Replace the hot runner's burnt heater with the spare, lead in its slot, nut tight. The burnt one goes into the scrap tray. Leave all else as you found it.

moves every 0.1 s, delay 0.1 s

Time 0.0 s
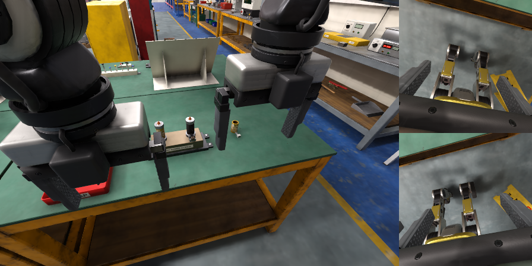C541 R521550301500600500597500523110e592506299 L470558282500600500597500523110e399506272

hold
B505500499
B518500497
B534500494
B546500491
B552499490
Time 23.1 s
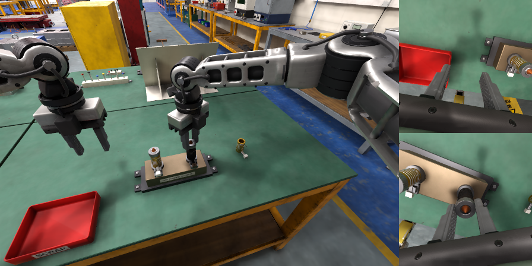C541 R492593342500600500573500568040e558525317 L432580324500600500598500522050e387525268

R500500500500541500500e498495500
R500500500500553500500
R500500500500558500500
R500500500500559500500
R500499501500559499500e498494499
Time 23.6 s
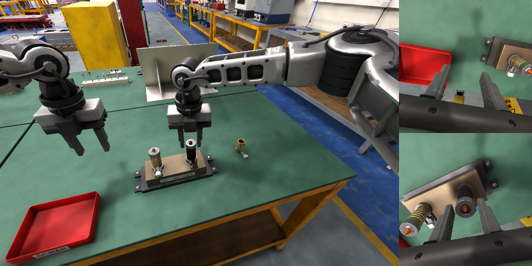C541 R492593342500600500597500475038e558524317 L432580324500600500598500522050e387525268

R500500500500559499500
R500500500500559500500
R500500500500559500500
R500500500500559500500e498493499
R499500500500558500500
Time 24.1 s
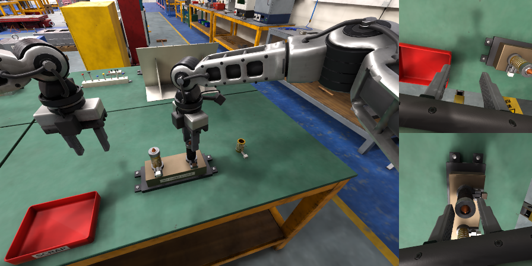C541 R492593342500600499531499405038e557521317 L432580324500600500598500522050e387525268

R500500500500558499500
R500500500500559499500
R500500500501559500500e498490498
R500500500501559500500
R500499500500559500500
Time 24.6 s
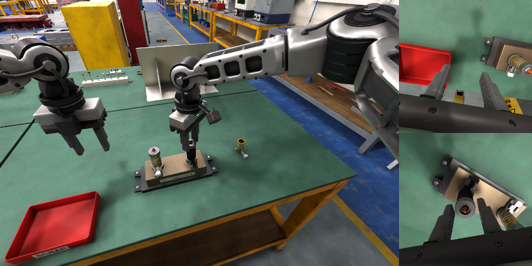C541 R492593342500600500422500437038e555517316 L432580324500600500598500522050e387525268

R500500500500559500500
R500500500500559500500
R500500500500559500500
R500500500500559500500
R500500500500559500500e494489497
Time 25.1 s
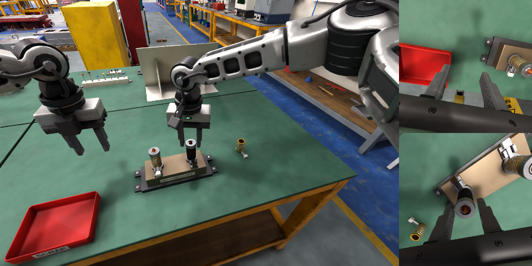C541 R492593342500600500405500531038e554514315 L432580324500600500598500522050e387525268

R500500500500559499500
R500500500500559499500
R500500500500559500500
R500499500500555500500
R501500500500534500500
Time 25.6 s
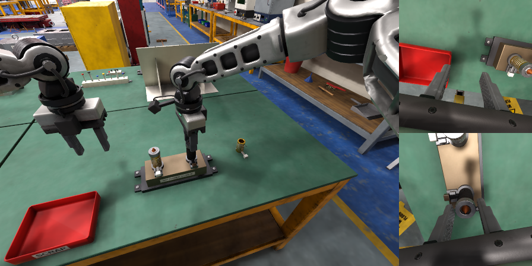C541 R492593342500600500482500598038e550508313 L432580324500600500598500522050e387525268

R500500500500512500500
hold
hold
R500500500500500500461
hold
hold
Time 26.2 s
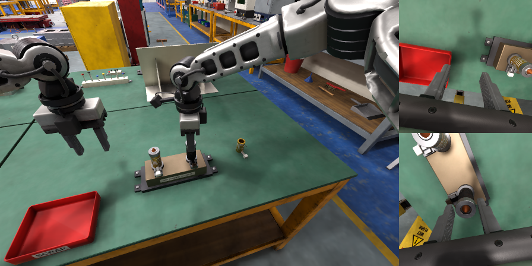C541 R492593342500600500493500600031e550508313 L432580324500600500598500522050e387525268

hold
R500500500500496500500
R500500500500476500500
R500500500500455500500
R500500500500445500500
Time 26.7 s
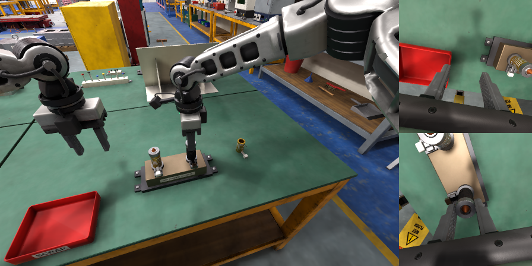C541 R492593342500600500460500592030e551509314 L432580324500600500598500522050e387525268

R500500500500444500500
R500500500500444500500e504506502
R500500500500443500500
R500500500500443500500
R500500500500444500500
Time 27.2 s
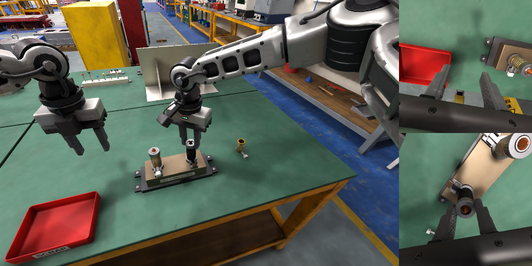C541 R492593342500600500401500510030e554514315 L432580324500600500598500522050e387525268

R500500500499444500500
R500500500499443500500
R500500500500443500500e502505501
R500500500500443501500
R500500500500444501500
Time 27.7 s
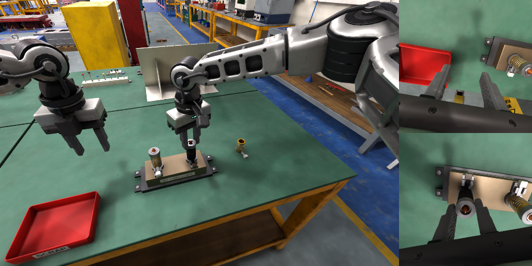C541 R492593342500600500434500425030e556518316 L432580324500600500598500522050e387525268

R499500500500444500500
R499500500500443500500
R499500500500443500500e500504501
R499500500500443500500
R499500500499443500500
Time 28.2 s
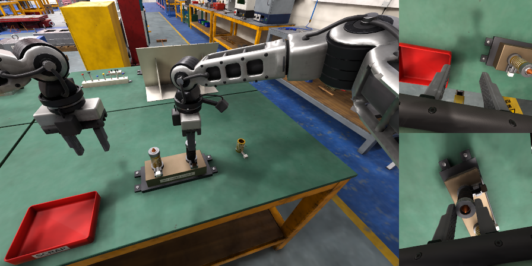C541 R492593343500600500543500410030e557521317 L432580324500600500598500522050e387525268

R500500500499444500500
R500500499500444501500
R500500499500443500500e501501500
R500500499499443500500
R500500499499443500500
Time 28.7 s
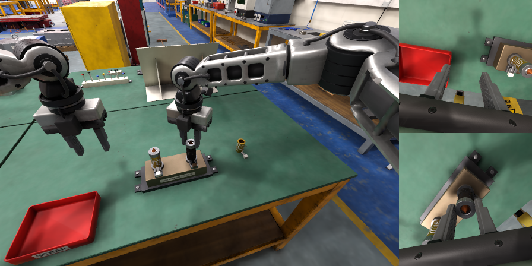C541 R492593343500600500600500493030e558523317 L432580324500600500598500522050e387525268

R500500499500444500500
R500500499500444500500
R500500499500447500500
R500500499500466500500
hold
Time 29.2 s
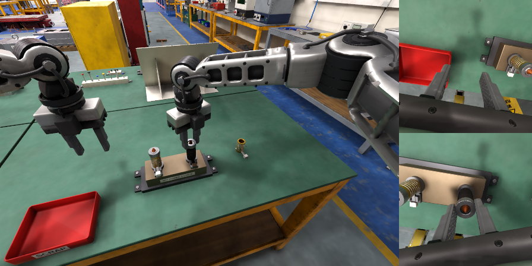C541 R492593342500600500566500575030e558526317 L432580324500600500598500522050e387525268

hold
hold
R500500500500512500510e498496500
R500500500499525500509
R500500500500541500500
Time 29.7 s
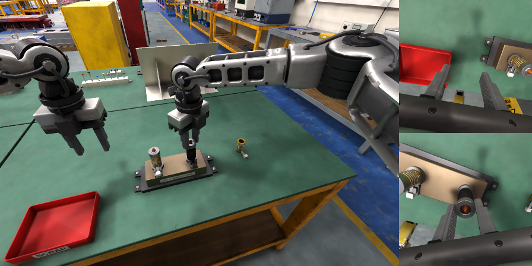C541 R492593343500600500577500563040e558525317 L432580324500600500598500522050e387525268

R500500500500552499500
R500500500500557500500
R500500500500559500500e499493499
R500500500500559500500
R500499500500558500500
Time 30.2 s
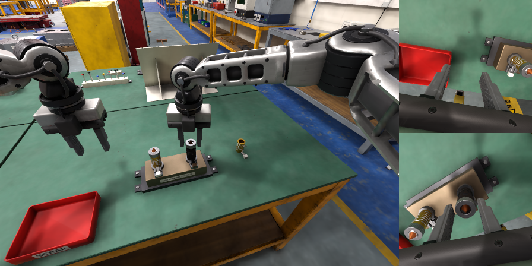C541 R492593342500600500594500465039e557523317 L432580324500600500598500522050e387525268

R500500500500558500500
R500500500500558500500
R500500500500559500500
R500500500500559500500e497492499
R500500500500558500500
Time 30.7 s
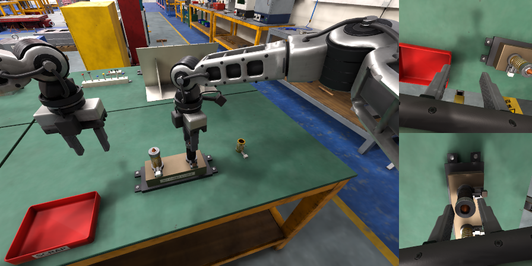C541 R492593342500600500523500403039e557520316 L432580324500600500598500522050e387525268

R500500500500558500500
R500500500500559500500
R500500500500559500500
R500500500500558500500e497491498
R500500500500558500500
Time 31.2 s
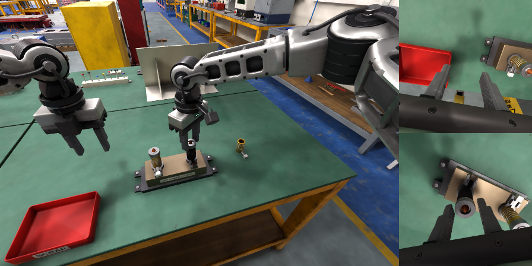C541 R492593342500600500424500435039e555517316 L432580324500600500598500522050e387525268

R500500500500558499500
R500500500500554500500
R500500500500534500500
R501500500500513500500
R500500500
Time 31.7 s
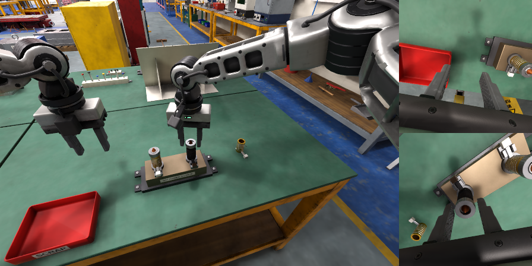C541 R492593342500600500401500515039e554514315 L432580324500600500598500522050e387525268

hold
R500500500500499500460
hold
R500500500500500500500
hold
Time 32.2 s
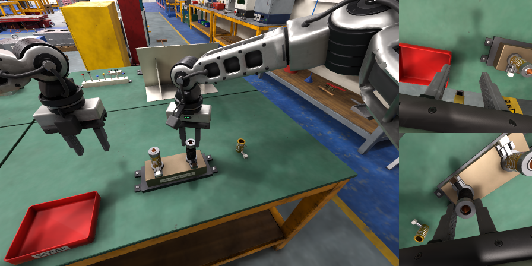C541 R492593342500600500401500514030e554514315 L432580324500600500598500522050e387525268

R500500500500496500500
R500500500500477500500
R500500500500456500500
R500500500500446500500
R500500500500444500500e501504501
